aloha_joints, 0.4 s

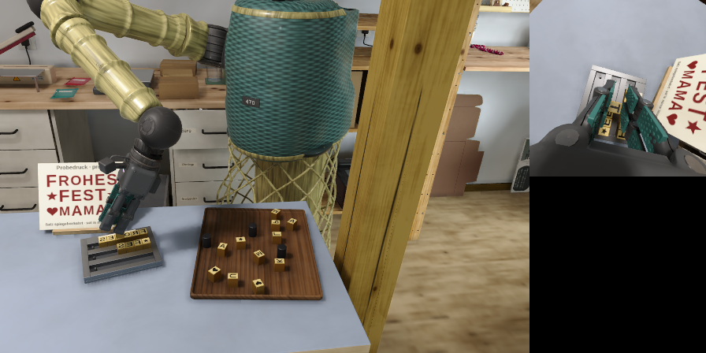R joints 111 20 60 107 -102 -80 -53, 750 -19 938, 38 -31 -87, -63 -77 0, 21. Torso joints 631. Base. Camera 1269 606 1460, -79 -40 -47, -48 88 4
[1.942, 0.343, 1.053, 1.869, -1.778, -1.395, -0.933, 0.19, 0.631, 0.000, 0.000, 0.000]

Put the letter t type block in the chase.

[1.919, 0.353, 1.033, 1.838, -1.821, -1.361, -0.966, 0.00, 0.631, 0.000, 0.000, 0.000]
